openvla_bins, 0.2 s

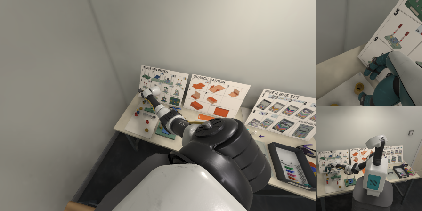R -124 -57 955, -33 64 69, -19 -76 62, 34, tips 15 22 124, 24 72 125, 6 71 125, -10 40 66, -21 39 59. Base. Head -41 51. Camera 763, 0 -63 -78

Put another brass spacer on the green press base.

126 131 132 128 128 128 91 128 128 128 128 128 128 128 128 128 128 128 128 128 128 128 128 128 128 128 128
